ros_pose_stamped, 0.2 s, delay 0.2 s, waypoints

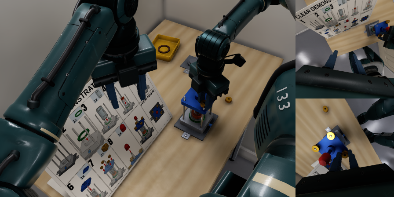R 325 -98 162, 0 0 -100, -95 32 0, 22. L 365 153 388, 1 -1 -100, -50 -87 0, 44. Base. Camera 88 381 794, 46 -47 -76, -76 -64 -6
right_pose: {position: {x: 0.3255, y: -0.0976, z: 0.1622}, orientation: {x: -0.583, y: 0.813, z: -0.001, w: 0.000}}
right_gripper: {position: 0.0217}
left_pose: {position: {x: 0.3651, y: 0.1527, z: 0.3883}, orientation: {x: 0.966, y: -0.257, z: 0.005, w: 0.002}}
left_gripper: {position: 0.0442}
base: {forward: 0.0000, left: 0.0000, turn_left: 0.000}

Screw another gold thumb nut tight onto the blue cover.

right_pose: {position: {x: 0.3256, y: -0.0976, z: 0.1519}, orientation: {x: -0.580, y: 0.814, z: -0.001, w: 0.000}}
right_gripper: {position: 0.0000}
left_pose: {position: {x: 0.3654, y: 0.1517, z: 0.3886}, orientation: {x: 0.966, y: -0.257, z: 0.005, w: 0.002}}
base: {forward: 0.0001, left: 0.0000, turn_left: 0.000}
